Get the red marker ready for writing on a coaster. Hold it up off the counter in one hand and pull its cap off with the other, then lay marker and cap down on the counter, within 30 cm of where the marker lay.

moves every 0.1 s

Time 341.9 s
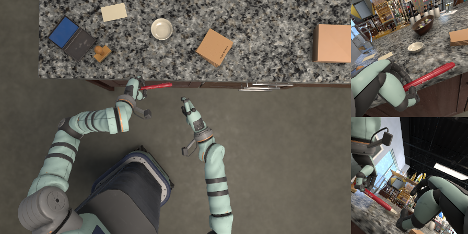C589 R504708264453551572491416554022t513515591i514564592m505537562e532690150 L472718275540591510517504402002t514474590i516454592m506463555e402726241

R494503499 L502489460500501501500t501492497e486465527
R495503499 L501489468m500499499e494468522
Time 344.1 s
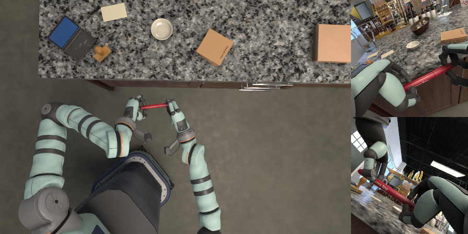C589 R492713264456550574496416555005t515525591i515548592m505537562e528701149 L473714261539591510517503401003t515474590i516454592m506463554e397710252

Rt501510495i502491494 Lt501496498i500505498m500500501
Rt502516492i503486491m500500497 Lt501492497i501508496
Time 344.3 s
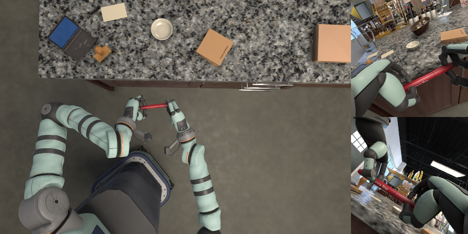C589 R492713264456550574496416555003t515526590i516547591m505537560e528701149 L473714261539591510517503401003t515474590i516454592m506463554e397710252

R500499499t502520489i503482487m500500497 L499498499t502489495i502510494
R502499499t502520489 L498498498m500499499
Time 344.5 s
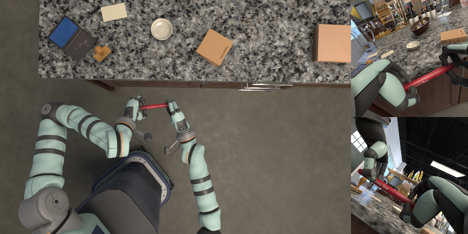C589 R492713264456550574496416555003t515527589i516547591m505537559e528701149 L473714261539591510517504401002t515474590i516455592m506463555e397710252

R504498499t503522487i505480485m500500497 L497498498t501488495i502511494
R507498498 L497498498t501486494i503513492
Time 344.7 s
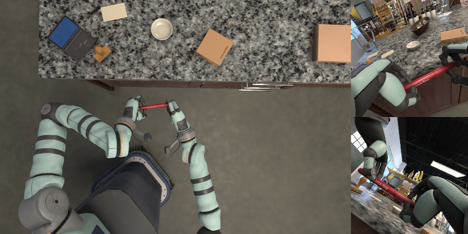C589 R492713265456550574496416554002t515527590i516547591m505537557e528701149 L472714261539591510517504401002t516473590i516455592m506462554e397710252

R509498498m500500498 L497498498t501484492i503515490m500500499
R510498499m500500498 L496497498t501482489i504517487
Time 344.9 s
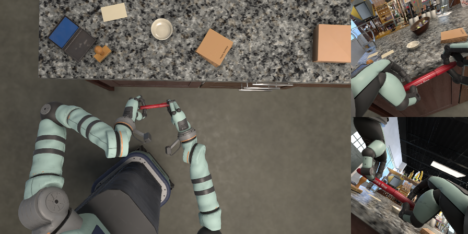C589 R494713265456550575496416555002t516528590i516547591m506537555e528700149 L472714261539591510517503401002t516473591i516455592m506462553e396710252

R506498499 L496497498t502483490i504516488
R502498498 Lt502487494i503512492m500500499
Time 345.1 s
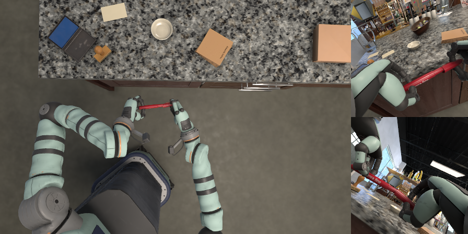C589 R496713265456550574496416554001t516528590i516547591m506537554e529699149 L471714260539591510517504401001t515473590i516455592m506462553e395710252

Rm500501499 Lt501489495i502511493
hold
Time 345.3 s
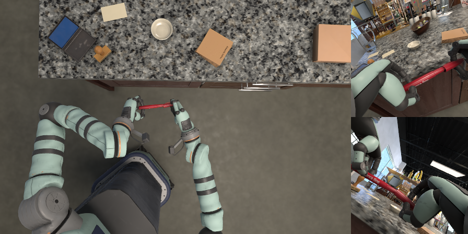C589 R496713265456550574496416555001t516528590i516547591m506537554e529699149 L471714260539591510517504401002t515473591i516455592m506462552e395710252

hold
R500498498t501518490i504483487m500500499 Lt501491496i501509494
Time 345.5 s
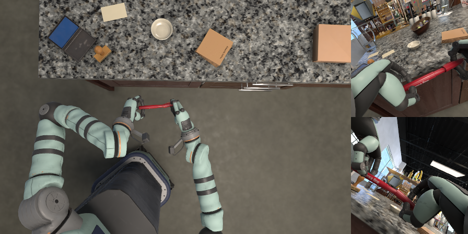C589 R496713265456550574496416555002t516528590i516547591m506538553e529699149 L471714260539591510517503401002t515473591i517455592m506462552e395710252

R501498498t500515492i503485490 L499498498t501492497i501508495
R503498499t500513494i503487492 L498498498t501493497i500507496
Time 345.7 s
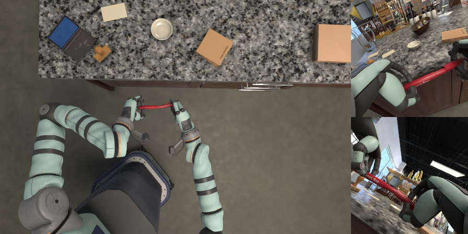C589 R496713265456550574496416555002t515528590i516547591m506538553e529699149 L471714260539591510517504401002t515473591i518455592m506462552e395710252

R505498499t500511495i502488493 L497498498t501494497
R508499499t500510495i502489493 L496498498
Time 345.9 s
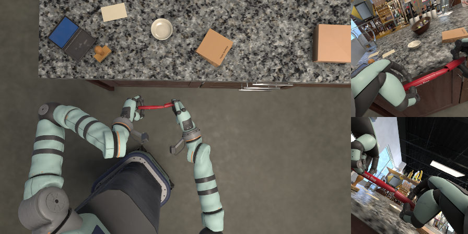C589 R497713265456550574497416555002t515527590i516547592m506538552e529698149 L470714260539591510517503401002t515473591i517455592m506462552e395710251

R510499499i502490494 L495498500t501495498i500506497
R507498499t501510496 L494498508i501505497
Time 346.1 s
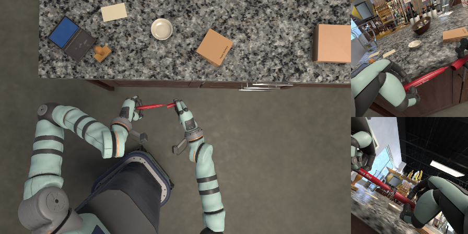C589 R500713265456550574496416554003t514527590i516547592m506538552e529697150 L469714261540591510517503401003t515474591i516455592m506462552e394710251

Rt502509496 L494499518m500500501
L499501530500499499500
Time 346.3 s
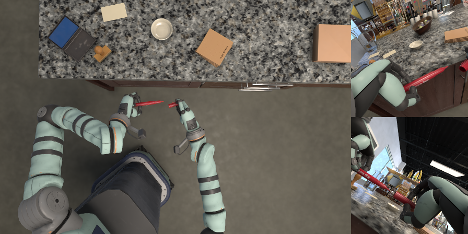C589 R500713265456550574497416555003t514526590i516546592m506538552e529697150 L468714265539591510517503401003t516474591i516455593m506462552e393714249

Ri502491495 L506502540i501506496
Rt501509496 L512505545501499499500t501493498i502507496
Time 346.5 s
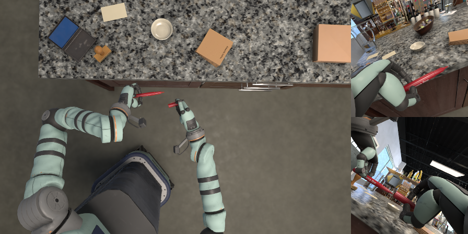C589 R500713265456550574496416555003t514526590i516546592m506538552e529697150 L469714274540591509517502401003t516474591i516455592m506462553e395719246

L516506547t501492497i502508495
L519508546502499499500
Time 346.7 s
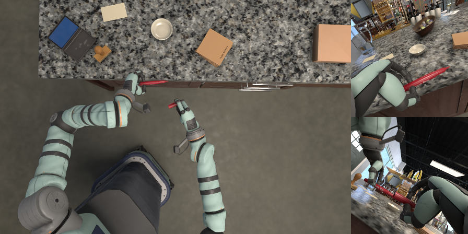C589 R500713265456550574496416555003t514527590i518546592m506538552e529697150 L473716284540591509517502402002t516474591i518455592m506462553e401722244

Rt502509496 L519510545502499498500t501491496i500509494
Ri499492495 L518513541i499510494
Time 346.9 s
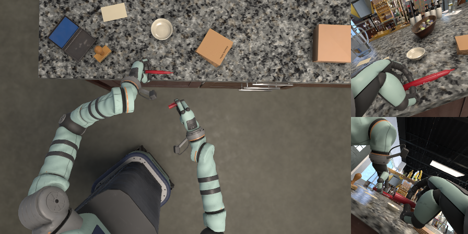C589 R500713265456550574496416555003t513527590i518546592m506538552e529697150 L477719295541591510518502402002t515473591i518455592m506462553e408724243

L517515536
L514517527i502509495
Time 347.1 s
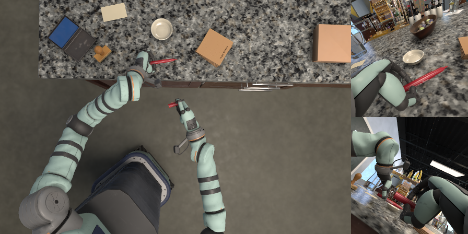C589 R500713265456550574496416555003t514526590i515547592m506538552e529697150 L481723303541590510518502402002t516473591i516455592m506462553e413725242

L511517519
L507515511
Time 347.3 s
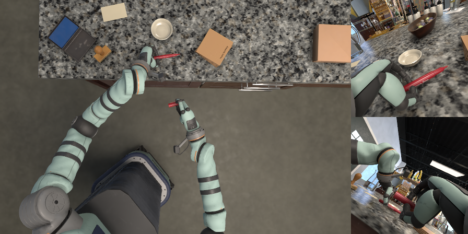C589 R500713265456550574496416555003t514526590i515547592m506538552e529697150 L483727308542590510518503402002t516473591i516455592m506462553e417725241

L503511504
L501505500t501492497i502508495m500500499
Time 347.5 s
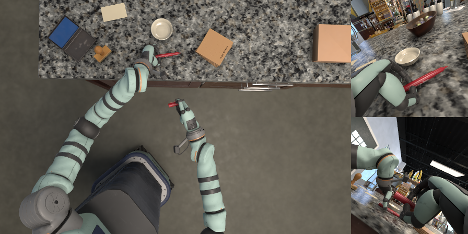C589 R500713265456550574496416555003t514526590i515547592m506538552e529697150 L484730309542590511518503402002t516473591i516455592m506462553e418726240

L500500499t501495498i501505497
Lt500496499
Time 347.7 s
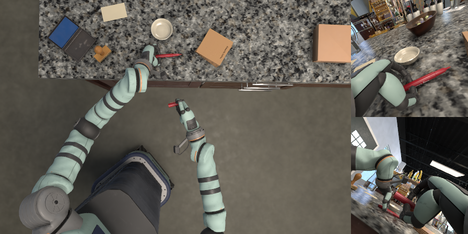C589 R500713265456550574496416555003t514526590i516547592m506538552e529697150 L484731309542590511518503402002t516473591i517455592m506462552e418727239

Lm500500501
Lt500497499i500504498
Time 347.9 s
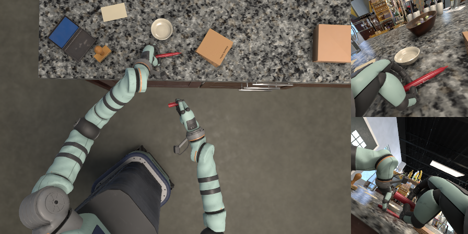C589 R500713265456550574496416555003t514526590i516547592m506538552e529697150 L484731309542590511518504402003t516474591i516455592m506462552e418727239

Lt500499499i500501499m500500501
Lt500500499i501500500m500500499
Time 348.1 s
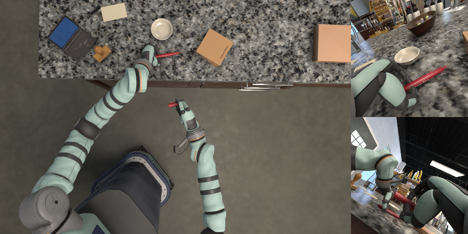C589 R500713265456550574496416555003t514526590i516547592m506538552e529697150 L484731309542590511518504402004t516474591i515454593m506462553e418727239

Lt500501500i500499500m500500499
Lt500502500i500498500
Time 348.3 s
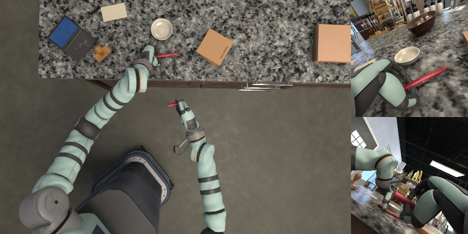C589 R500713265456550574496416555003t514526590i516547592m506538552e529697150 L484731309542590511518504402004t516475591i516453593m506462552e418727239

Lt500503500i500498500
Lt499506500i500493499m500500502
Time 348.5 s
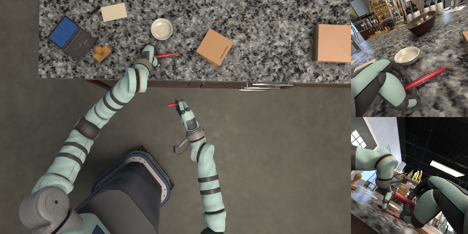C589 R500713265456550574496416555003t514526590i516547592m506538552e529697150 L484731309542590511518504402007t515476591i516452593m506462552e418727239

Lt498510500i499487499m500501505
Lt498509501i498486499
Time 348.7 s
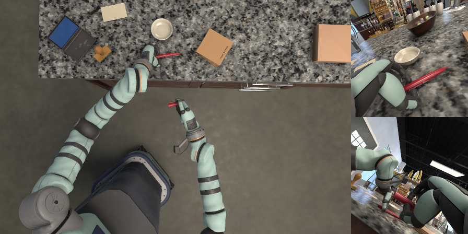C589 R500713265456550574496416555003t514526590i516547592m506538552e529697150 L484731309542590511518504402014t515481591i516447592m506463554e418727239

Lt498507501m500500505
Lt499505500m500500505
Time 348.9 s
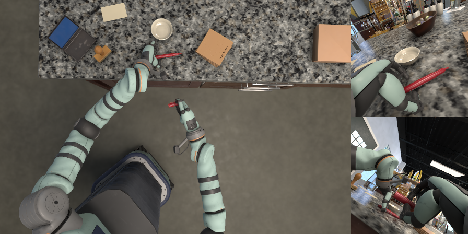C589 R500713265456550574496416555003t514526590i516547592m506538552e529697150 L484731309542590511518504402022t514485591i514438592m506463557e418727239

Lt499504499m500500505
hold
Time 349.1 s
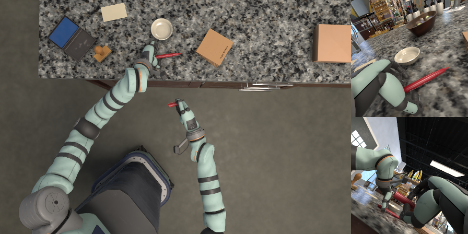C589 R500713265456550574496416555003t514526590i516547592m506538552e529697150 L484731309542590511518504402024t514487591i514437592m506463561e418727239

Rt503509496 L500496498
L500492498
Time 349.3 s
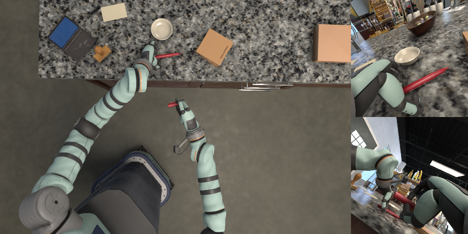C589 R500713265456550574496416555003t514526590i516547592m506538552e529697150 L484731309542590511518503402026t513488590i514437592m506463562e418727239

L500486495t500499500i500501500
L499481489t501496500
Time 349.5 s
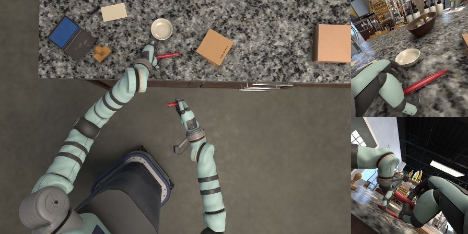C589 R500713265456550574496416555003t516526590i516546591m506538552e529697150 L484728309542590511518504402026t513489590i514437592m506463562e418726240

L498478479500499499500
L498478469
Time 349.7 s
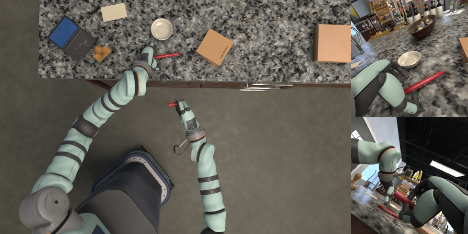C589 R500713265456550574496416555003t516526590i516546591m506538552e529697150 L484725306542590511519504402024t514487590i514437592m506463562e416725241

L498480461500498499500t500498500
L498482455500498499500
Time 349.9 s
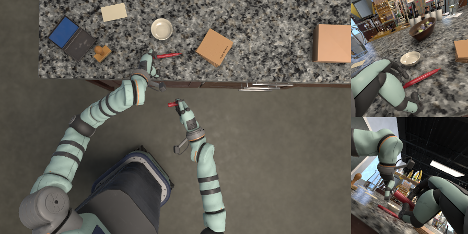C589 R500713265456550574496416555003t516526590i516546591m506538552e529697150 L483720297543589512520504402022t514485590i514438592m506463562e414725242

L498484451500498499500
L499487450500497499500
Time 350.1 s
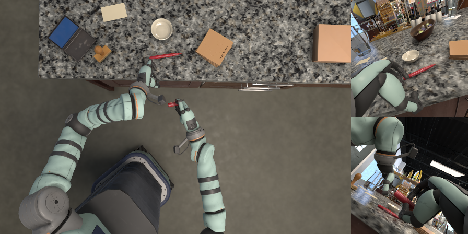C589 R500713265456550574496416555003t516526590i516546591m506538552e529697150 L483716286544589514522504403021t514484590i514438592m506463562e411724243

Rt500509496 L500489452500497500500
L502490454500498500500
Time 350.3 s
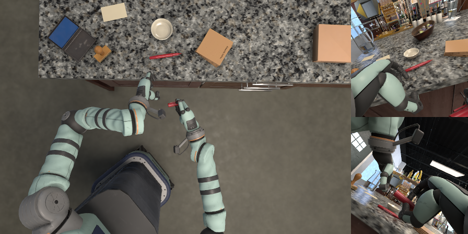C589 R500713265456550574496416554003t516526590i516546591m506538552e529697150 L483715278544589515524505403021t514484590i514438592m506463562e409720246

L504491459499498499500
L506493465e502464521
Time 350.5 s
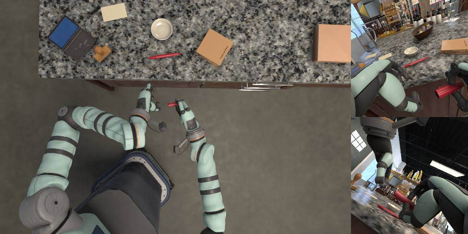C589 R500713265456550574496416555003t515526590i516546591m506538552e529697150 L484713267544588517526505404021t514484590i514438592m506463562e408714250

L508495475499499500500e506466518
L508496484e510477511
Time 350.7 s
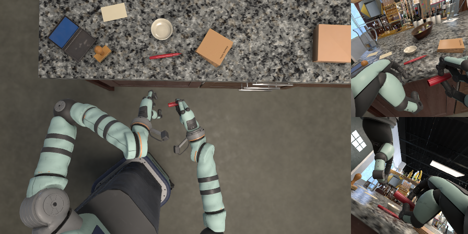C589 R500713265456550574496416554003t515526590i516546591m506538552e529697150 L485712262544588517527505404021t514484590i514438592m506463562e409705255

L506497491e508490505
hold
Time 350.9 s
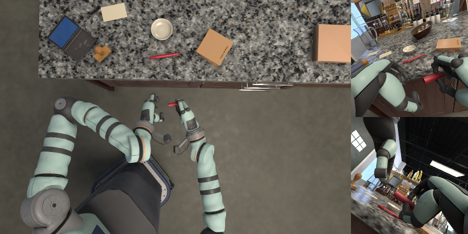C589 R500713265456550574496416555003t515526590i516546591m506538552e529697150 L487712260544588517527504404021t514484590i514438592m506463562e411702256

R499498498 L500498499500500500500
hold
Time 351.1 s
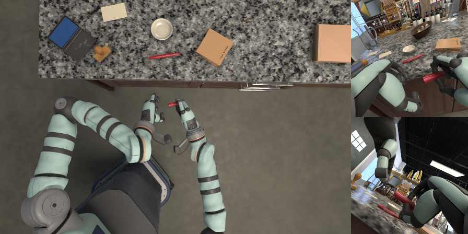C589 R500713265456550574496416555003t515526590i516546591m506538552e529697150 L487712260544588516527504404021t514484590i514438592m506463562e411702256

L501498499t500498500i500503500
L510500502500503500500t500496500i500505500
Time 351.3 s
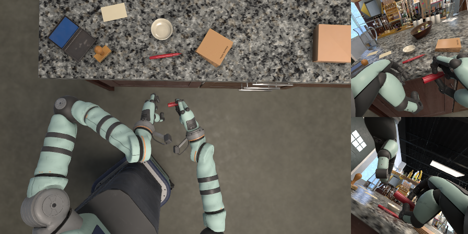C589 R500713265456550574496416555003t515526590i516546591m506538552e529697150 L487712260544588516528504404020t514484590i514438592m506463562e411702256

L518503506500505500500t500496500i500505500
L518504506500505500500t501496500i501505500
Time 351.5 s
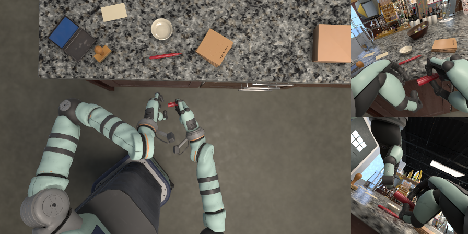C589 R500713265456550574496416555003t515526590i516546591m506538552e529697150 L491713262544588514524504403016t514481590i514442592m506463562e414707254

L515504504501504500500i501505500
L508501501501502499500t500498500i500505500
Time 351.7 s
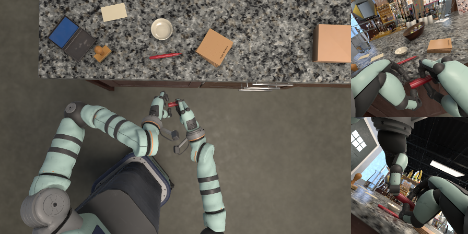C589 R500714265456550574496416555003t515526590i516546591m506538552e529697150 L495714263544589513521504402013t514479590i515445592m506463562e416711252

Lt500498500i500505500
Lt500497500i500505500
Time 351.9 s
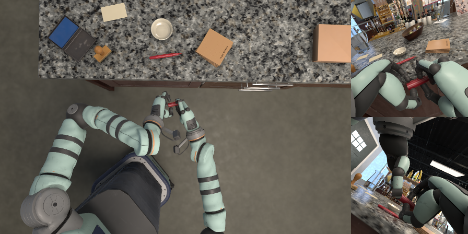C589 R500713265456550574496416555003t515526590i516546591m506538552e529697150 L495714263545588513520504402010t514478590i515447592m506463562e417712251

Lt500496500i500505500
Lt500496500i501505500
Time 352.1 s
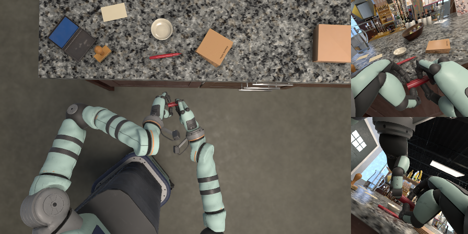C589 R500713265456550574496416555003t515526590i516546591m506538552e529697150 L495714263545588513520504402007t514476591i515450592m506463562e417712251

Lt500500499i500501499
Lt500498498i501503497m500500499
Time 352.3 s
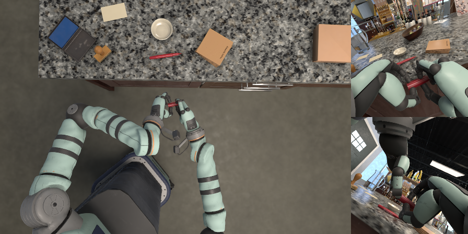C589 R500713265456550574496416555003t515526590i516546591m506538552e529697150 L495714263545588513520504402006t514476591i515451592m506463562e417712251

Lt500494497i501506496m500500497
Rt500506498i501494497 Lt501492497i502508496
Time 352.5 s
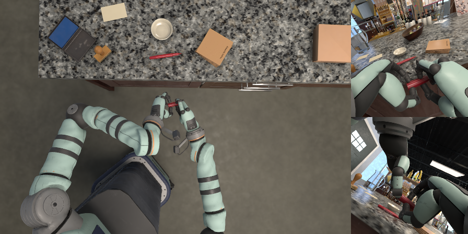C589 R500713265456550574496416555003t515526590i516546591m506538552e529697150 L495714263545588513520504402005t514475590i515451591m506463561e417712251

Rt500502499i500498499 Li501507497m500500497
Rt500499500i500501500 Lt501492497i501508497m500500497
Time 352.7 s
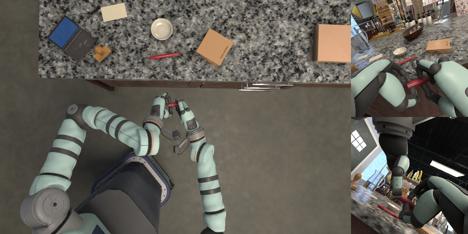C589 R500713265456550574496416555004t515526591i516547591m506538552e529697150 L495714263545588513520504402004t515474590i516452591m506463559e417712251

Rt500499500i500501500
Rt500498500i500501500 Lt500494498i501507497m500500497
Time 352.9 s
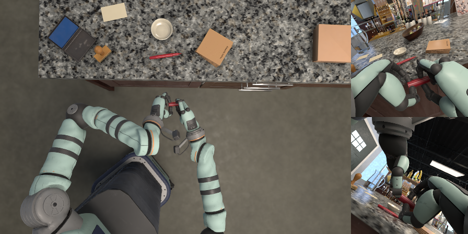C589 R500713265456550574497416555005t515525591i515548592m506538552e530697150 L495714263545588513520504402003t515474590i515452591m506463558e417712251

Rt500497500i500502500 Lt500493497
Rt499494500i499507500m500500502 Lt500494497i501506497m500500498
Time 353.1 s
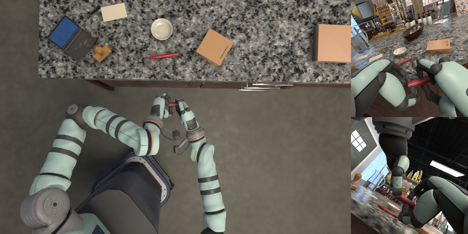C589 R500713265456550574496416555007t515524590i515549592m506538552e529697150 L495714263545588513520504402003t515474590i515453591m506463556e417712251

Rt499490500i499511500m500499505 Lt500497498i501504498m500500498
Rt499493500m500499507 Lt500498499i500503499m500500498
